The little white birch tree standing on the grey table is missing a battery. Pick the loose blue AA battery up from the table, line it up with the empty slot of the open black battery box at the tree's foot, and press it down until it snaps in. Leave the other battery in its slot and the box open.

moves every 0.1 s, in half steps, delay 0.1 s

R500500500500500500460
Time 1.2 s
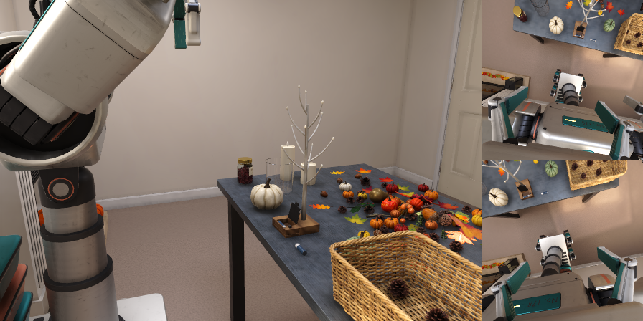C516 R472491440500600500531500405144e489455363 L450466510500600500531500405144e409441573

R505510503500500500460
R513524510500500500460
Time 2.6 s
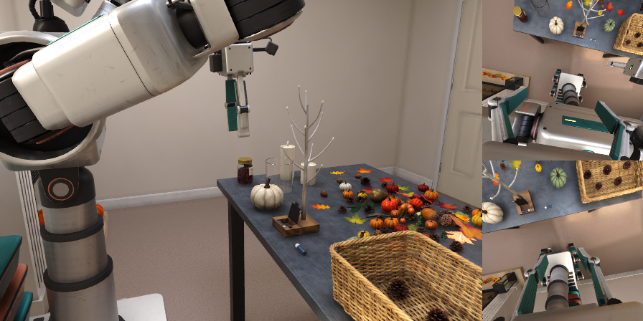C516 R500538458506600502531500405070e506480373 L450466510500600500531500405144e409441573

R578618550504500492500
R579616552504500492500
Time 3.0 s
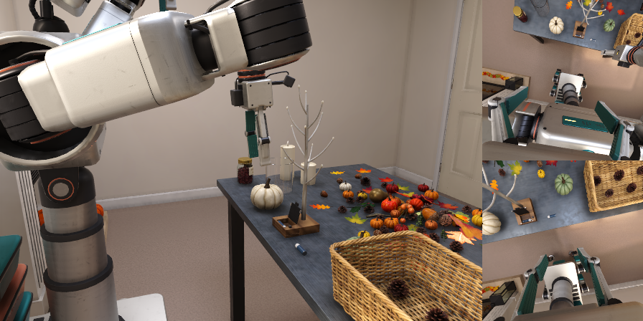C516 R512557466510599503531500405070e510490380 L450466510500600500531500405144e409441573

R580618550504500492500
R579618549504500492500
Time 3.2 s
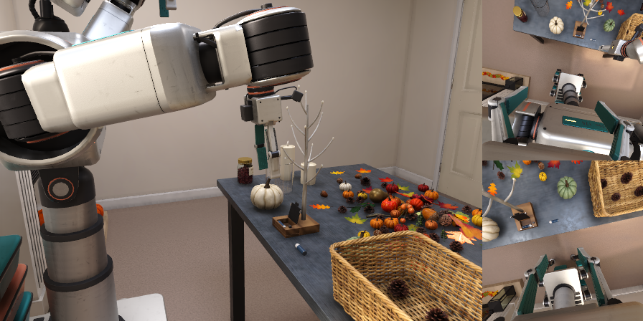C516 R519566470511599503531500405070e512496384 L450466510500600500531500405144e409440573

R576620548504500492500
R575620547
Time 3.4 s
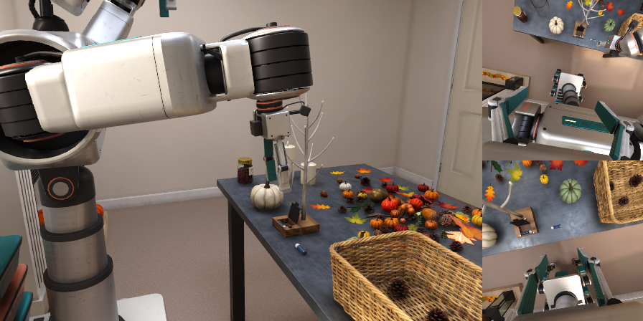C516 R525576474513599504531500405070e513502387 L450467510500600500531500405144e409440573

R571624545502500493500
R566628542503500495500
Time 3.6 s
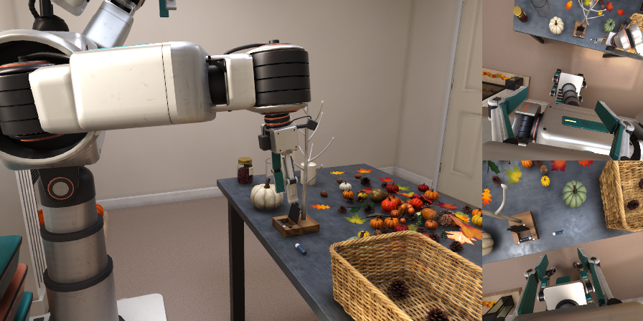C516 R530585477514599504531499405070e513507392 L450466510500600500531500405144e409440573

R555624535503500495500
R543616527
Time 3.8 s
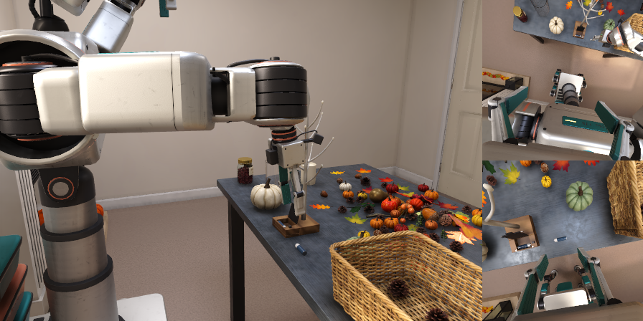C516 R535596480515599504531500405070e513514396 L450467510500600500531500405144e409440573

R530598517
R520578509e494554518
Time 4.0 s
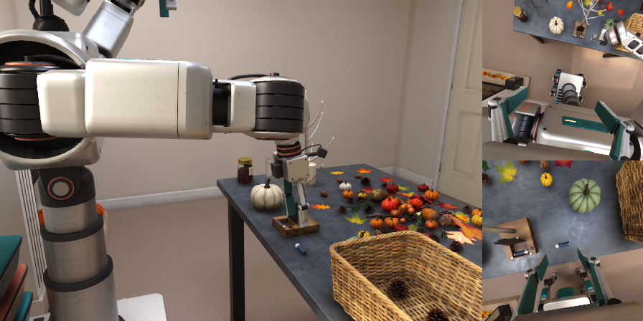C516 R538604482515599505531500405070e512519399 L450467510500600500531500405144e409440573

R512554505e495542507
R507536502
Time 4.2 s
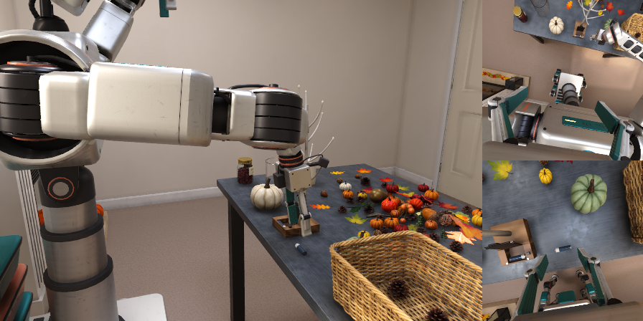C516 R539610483516599505531500405070e512523400 L450467510500600500531500405144e409441573

R504520502
hold
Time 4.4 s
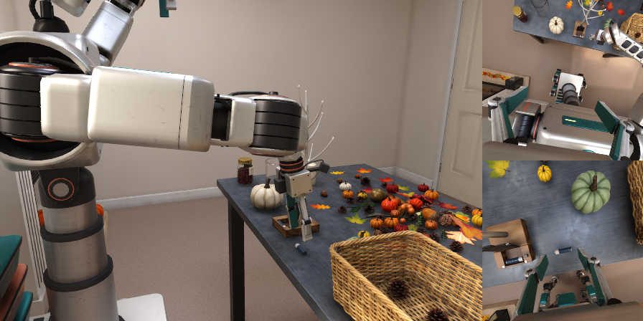C516 R539612483516599505531500405070e511525400 L450466510500600500531500405144e409441573

hold
hold
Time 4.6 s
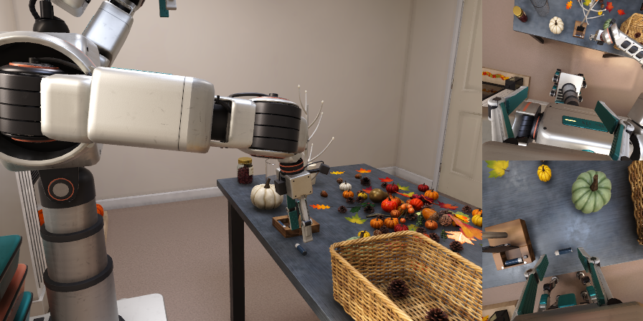C516 R539612483516599505531500405070e511525400 L450466510500600500531500405144e409441573

R500504500
R500512500
R501524502
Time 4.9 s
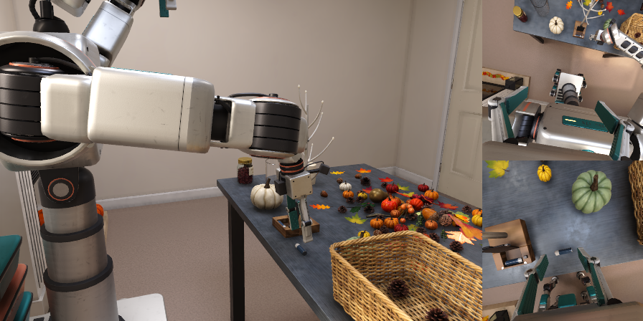C516 R539612483516599505531500405070e511525400 L450466510500600500531500405144e409441573

R503538503499500498500
R505548503
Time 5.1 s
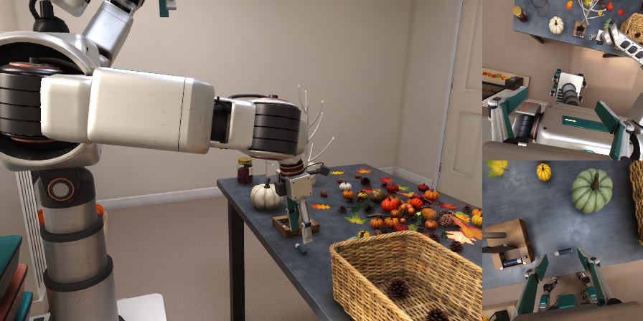C516 R539614483516599505531500405070e511527401 L450466510500600500531500405144e409441573

R507548502
R506540501
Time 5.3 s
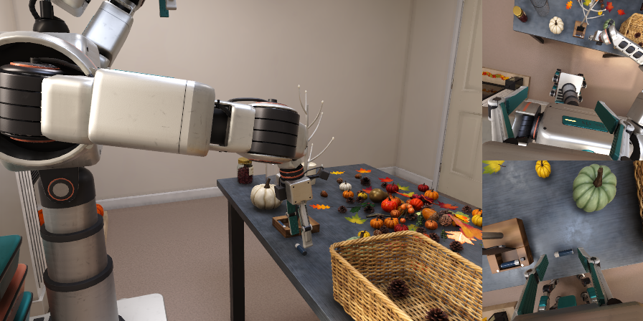C516 R540618483517599505531500405070e510529402 L450467510500600500531500405144e409441573

R504528502
R504516502
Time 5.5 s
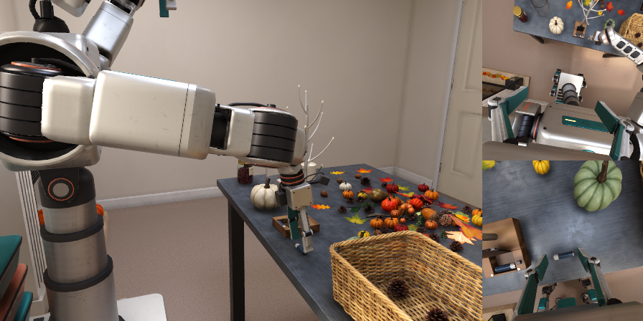C516 R540621483517599505531499405070e510531403 L450467510500600500531500405144e409441573

R501510502
hold
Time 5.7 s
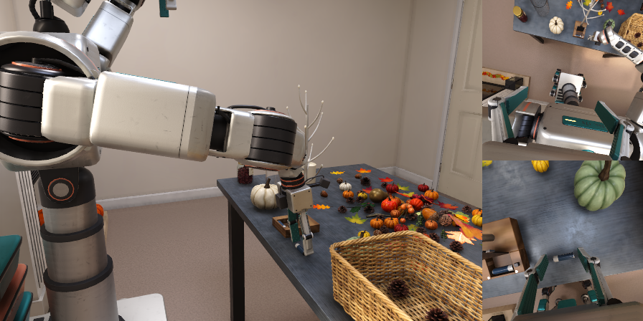C516 R541623484517598505531499405070e510531403 L450466510500600500531500405144e409441573

hold
hold
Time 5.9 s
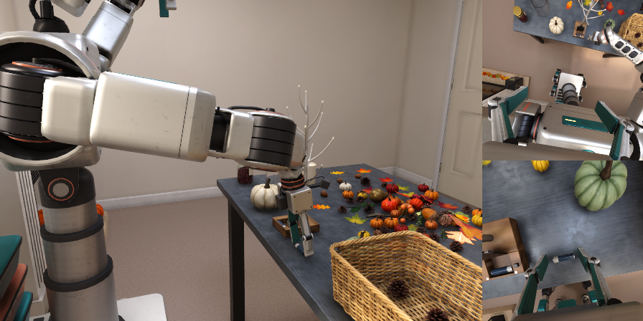C516 R541623484517598505531499405070e510531403 L450466510500600500531500405144e409441573

R500500500502500499473
hold
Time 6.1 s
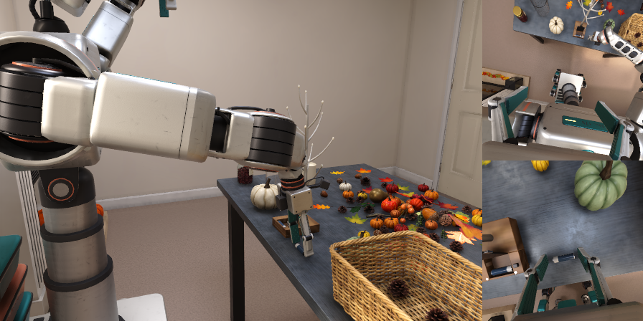C516 R541623484517598505531499405070e510531403 L450466510500600500531500405144e409441573

hold
hold
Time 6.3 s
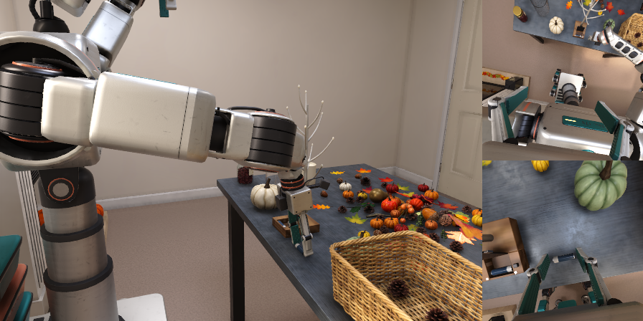C516 R541623483517598505531500405049e510531403 L450466510500600500531500405144e409441573

hold
hold
R500500500500500500493
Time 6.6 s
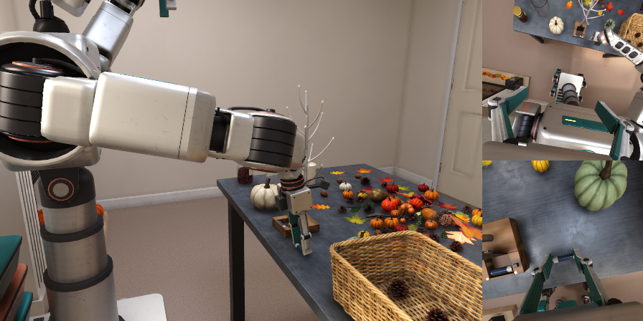C516 R541623484517598505531500405049e510531403 L450467510500600500531500405144e409441573

R500500500500500500504
hold
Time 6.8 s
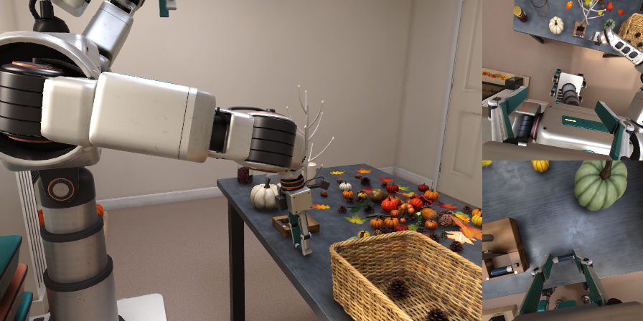C516 R541623484517598505531500405049e510531403 L450466510500600500531500405144e409441573

hold
hold
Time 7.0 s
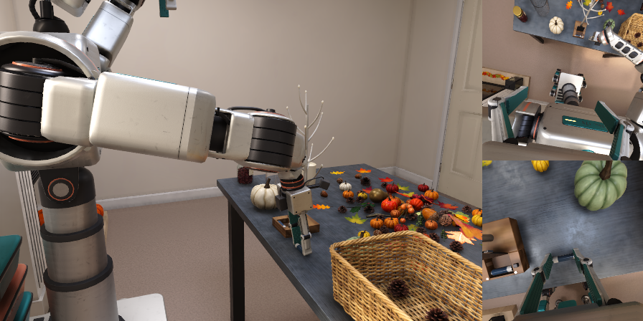C516 R541623484517598505531500405049e510531403 L450466510500600500531500405144e409441573

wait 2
R500484503
R496468508500498497500
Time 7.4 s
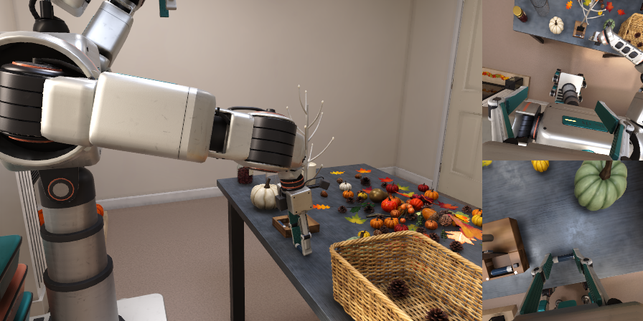C516 R541623484517598505531500405049e510531403 L450466510500600500531500405144e409441573

R490450526505498491500
R481442547507498481500
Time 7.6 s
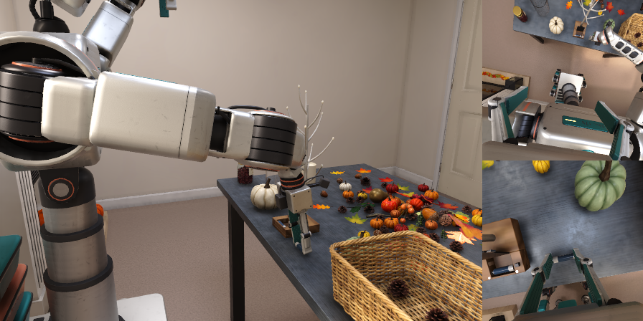C516 R540620484518598506531500405049e510529403 L450467510500600500531500405144e409441573

R473448571511498473500
R466460591513496466500e492486550
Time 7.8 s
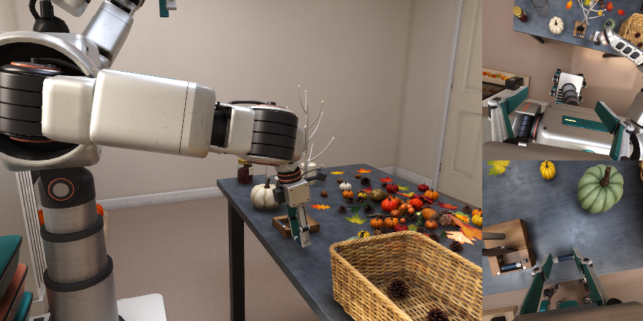C516 R539616488523597508531500405049e510527404 L450466510500600500531500405144e409441573

R460468606513496463500e484498568
R458472610511496463500e478488586
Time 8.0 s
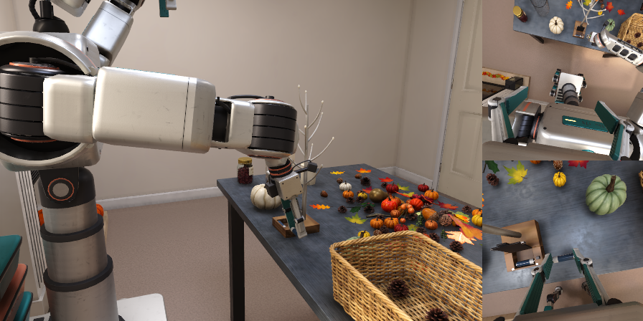C516 R536613495532594512532501405049e510526409 L450466510500600500531500405144e409441573

R462476604510498471500e474478594
R468482594506498479500
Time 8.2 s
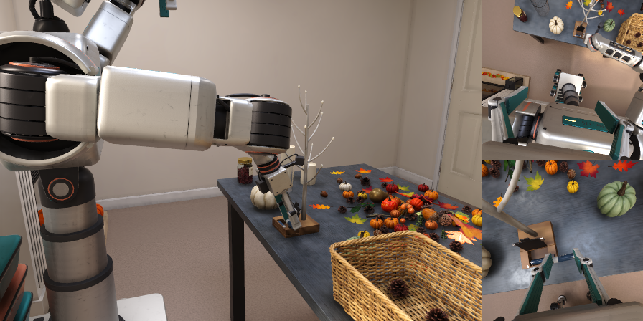C516 R534611502539591514533500406049e509526412 L450466510500600500531500405144e409441573

R486496571
R498510548
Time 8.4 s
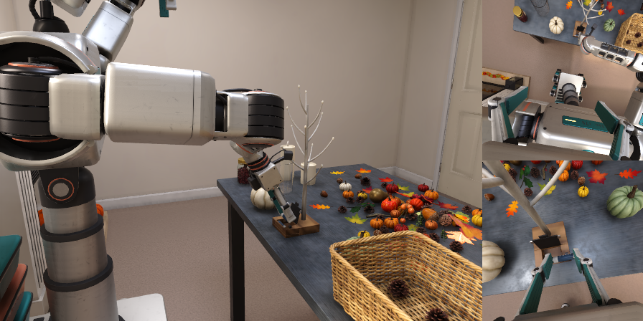C516 R531609511546587516534500406049e505523423 L450467510500600500531500405144e409441573

R507516528
R507516515
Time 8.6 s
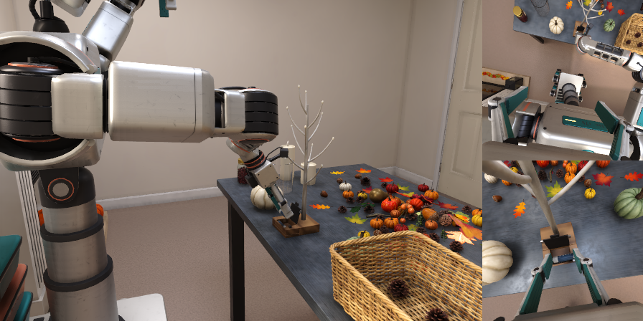C516 R531610515547587516534499406049e504525426 L450466510500600500531500405144e409441573

hold
R503504503
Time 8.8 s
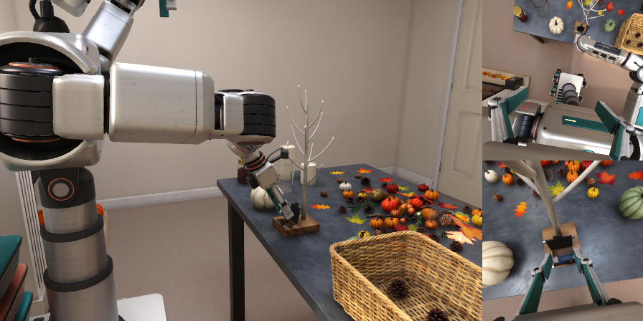C516 R531611516547587517534500406049e503525426 L450467510500600500531500405144e409441573

hold
hold
